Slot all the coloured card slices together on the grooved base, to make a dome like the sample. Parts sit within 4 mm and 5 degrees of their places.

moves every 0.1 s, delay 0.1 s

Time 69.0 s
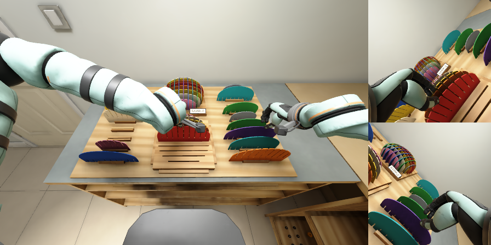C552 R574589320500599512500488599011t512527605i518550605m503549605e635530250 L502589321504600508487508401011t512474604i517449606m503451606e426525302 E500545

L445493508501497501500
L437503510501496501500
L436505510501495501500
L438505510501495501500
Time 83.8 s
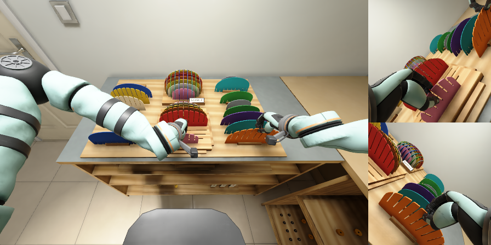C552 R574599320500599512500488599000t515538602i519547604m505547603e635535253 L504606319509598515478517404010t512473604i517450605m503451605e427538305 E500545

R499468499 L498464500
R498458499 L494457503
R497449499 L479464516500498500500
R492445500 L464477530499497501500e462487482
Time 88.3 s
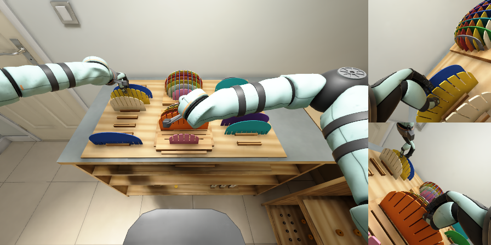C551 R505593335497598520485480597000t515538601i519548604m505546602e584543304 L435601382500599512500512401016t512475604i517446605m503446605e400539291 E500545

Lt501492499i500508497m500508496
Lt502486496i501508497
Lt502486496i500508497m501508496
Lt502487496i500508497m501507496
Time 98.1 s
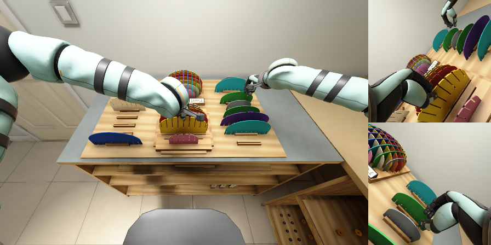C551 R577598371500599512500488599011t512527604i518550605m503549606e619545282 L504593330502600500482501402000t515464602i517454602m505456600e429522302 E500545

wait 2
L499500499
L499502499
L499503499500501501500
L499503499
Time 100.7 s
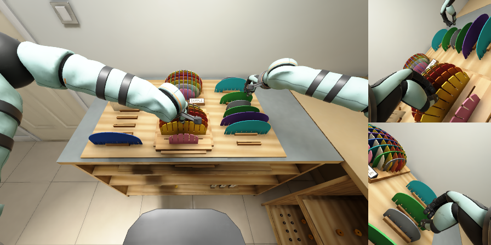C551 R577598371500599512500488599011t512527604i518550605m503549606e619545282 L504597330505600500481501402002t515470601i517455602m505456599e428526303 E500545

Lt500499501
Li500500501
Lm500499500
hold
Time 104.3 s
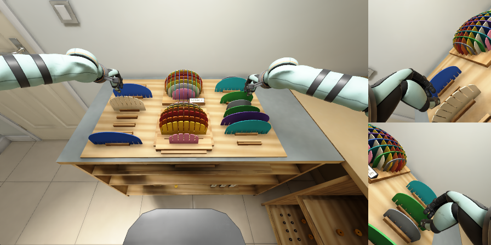C552 R577597371500599512500488599011t512527604i518550605m503549606e620545282 L435591370500599512500512401008t513476604i518454603m505456599e393529283 E500545

L500522496m499492504
L500523498
L500516499501500500500
L500509499
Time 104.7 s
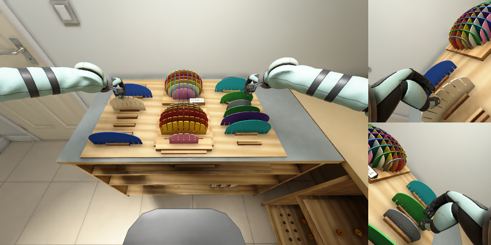C552 R577597371500599512500488599011t512527604i518550605m503549606e620545282 L435601369500599512500512401016t513475604i518447605m504447605e393533284 E500545

hold
L500500498
hold
hold
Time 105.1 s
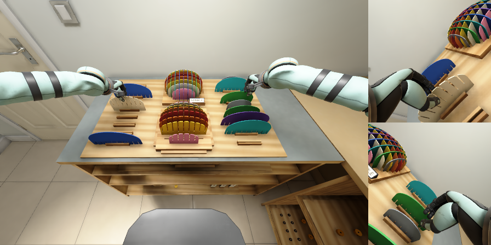C552 R577597371500599512500488599011t512527604i518550605m503549606e620545282 L435603369500599512500512401016t513475604i518447606m504446605e393535284 E500545

Lt500494500i500504500m500504500
Lt501486496i500508497m500508496
Lt502485495i500508497m500508496
Lt502485494i500508497m500508496
Lt502487495i500508497m500507496
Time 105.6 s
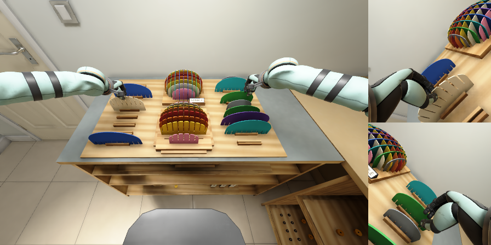C552 R577597371500599512500488599011t512527604i518550605m503549606e620545282 L435603369500599512500512401000t514465602i518453604m504453602e393535284 E500545

Lt502486493
Lt502485493i500508497m501507496
hold
Li499508496
hold
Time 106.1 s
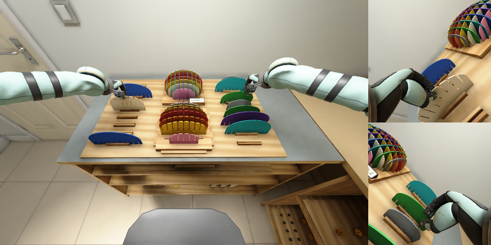C552 R577597371500599512500488599011t512527604i518550605m503549606e620545282 L435603369500599512500512401000t515464602i519454604m504454602e393535284 E500545

hold
L500488499
L500476499
L500463499
L501452498e502476494
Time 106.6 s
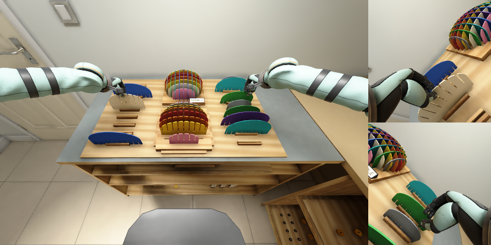C552 R577597371500599512500488599011t512527604i518550605m503549606e620545282 L435598369500599512500512401000t515463602i519454603m504455601e393533283 E500545

L505444495
L512442491
L528455481500501499500
L542472472500502499500
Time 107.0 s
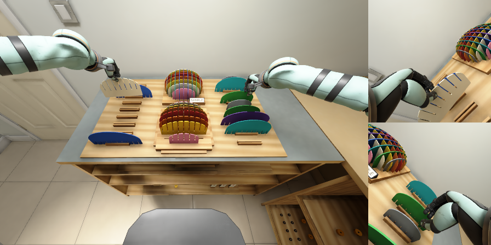C552 R577597371500599512500488599011t512527604i518550605m503549606e620545282 L437575367500599513500513401000t515463602i519454603m504455601e393522279 E500545

L550487467500503499500
L553497465500503499500
L554501464499503499500e519489513
L554501464499503499500e524486515
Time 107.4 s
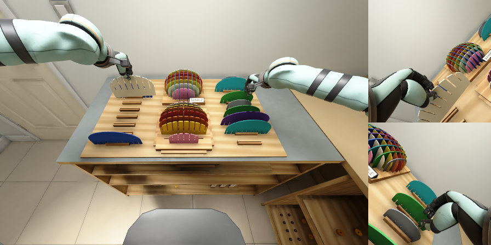C552 R577597371500599512500488599011t512527604i518550605m503549606e620545282 L455568356502599513497513401000t515463602i519454603m504455601e396516281 E500545

L554501464500503498500
L554501464500503498500
L551501465500503499500
L548501467500503499500
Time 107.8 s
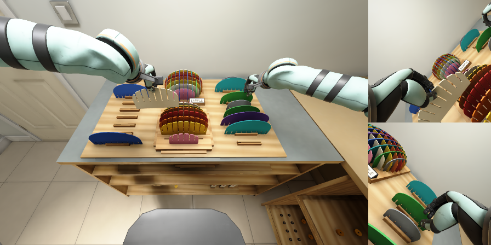C551 R577597371500599512500488599011t512527604i518550605m503549606e620545282 L482570339504599513493513401000t515463602i519454603m504455601e408511288 E500545

L541500472
L533500477
L523499483500501499500
L515499488
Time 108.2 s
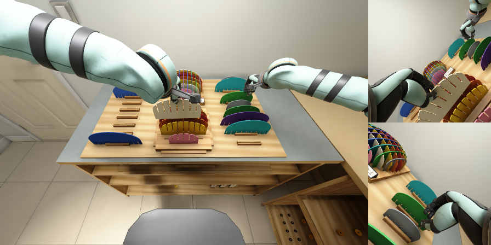C551 R577598371500599512500488599011t512527604i518550605m503549606e619545282 L498570328505599513490514401000t515463602i519454603m504455601e424506293 E500545

L506499494
hold
L499498499
hold
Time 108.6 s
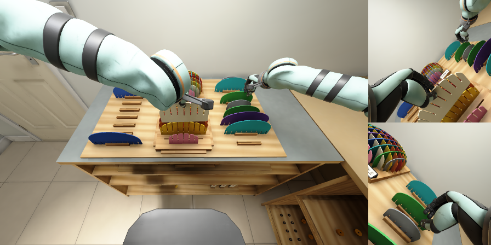C551 R577597371500599512500488599011t512527604i518550605m503549606e619545282 L504571324506599513489514402000t515463602i519454603m504455601e428505294 E500545

hold
hold
L498499499
hold
hold
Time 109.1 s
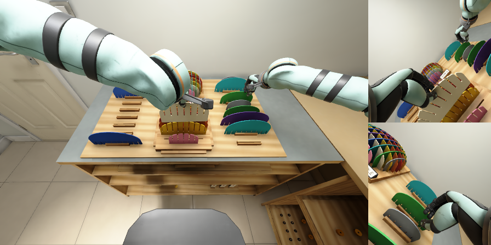C551 R577597371500599512500488599011t512527604i518550605m503549606e619545282 L504571324506599513489514402000t515463602i519454603m504455601e428505294 E500545

hold
R499507498t501498500i500504500m500504500 L500505499496500504500
R499517498 L501513500494500507500
R499522498500499500500 L500519500496500504500
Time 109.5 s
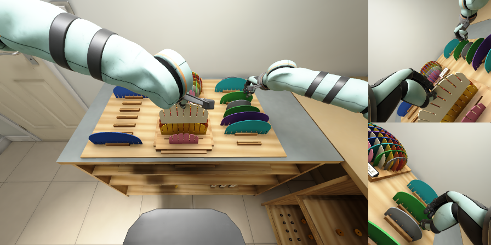C551 R577600371500599512500488599013t512526604i518552605m503551606e620546282 L504573324502600509489509401000t515463602i519454603m504455601e430505294 E500545

R499523498 L499525499
R498517498 L499531499
R499510498 L499535499500500500500
L498531498
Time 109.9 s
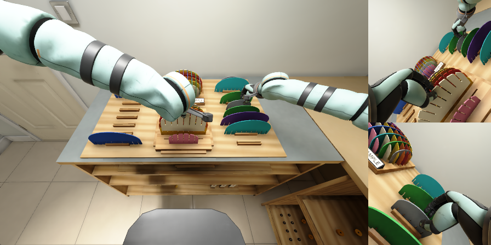C552 R577609371500599512499488599016t513525604i518554605m503553606e619551282 L504585324500600507489507401000t515463602i519454603m504455601e433511298 E500545

L499523498
L499514498
L499506499
L499501499
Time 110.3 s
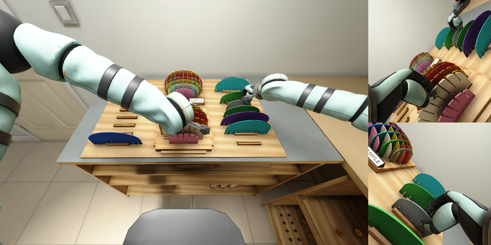C552 R577610371500599512499488599016t513525604i518554605m503553606e619552282 L504595324499600507489507401000t515463602i519454603m504455601e435518301 E500545

hold
hold
Rt501505500i500496500m500495500
Rt502512497i500492497m500492496
Rt502514495i500492497m500492496
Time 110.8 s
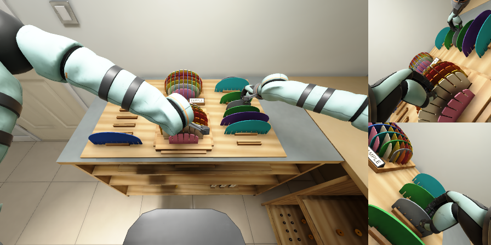C551 R577610371500599512499488599012t513527604i518552605m503551606e619552282 L504595324500600507489507401000t515463602i519454603m504455601e435519302 E500545

Rt502514495i500492497m501492496
Rt502512496i500492497m501493496
Rt501512495m501493496
Ri499492496m500493495
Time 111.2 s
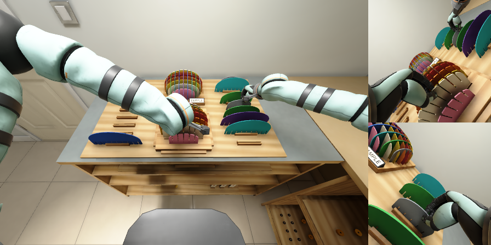C551 R577610371500599512499488599000t514536602i518546603m504546603e619552282 L504595324500600507489507401000t515463602i519454603m504455601e435519302 E500545

Rt501512494m500493496
hold
Ri499493497 L499499499
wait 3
L499501499
L499503499
L499503498
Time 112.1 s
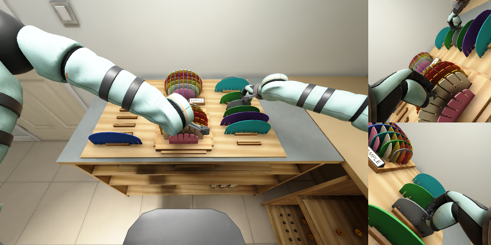C551 R577610371500599512499488599000t515536602i519545603m505545602e619552282 L504596324500600507489507401000t515463602i519454603m504455601e435519302 E500545

L499502498
L499501500501501500500
L499501501
L500501500500500500500
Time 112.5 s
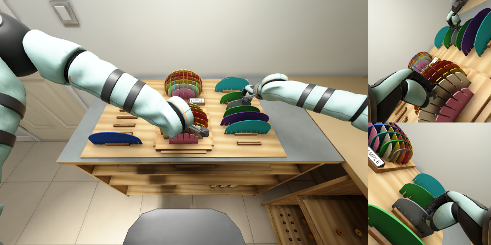C552 R577610371500599512499488599000t515536602i519545603m505545602e619552282 L504597324499600507489507401000t515463602i519454603m504455601e436520302 E500545

hold
L501500498
hold
L499501498500500499500
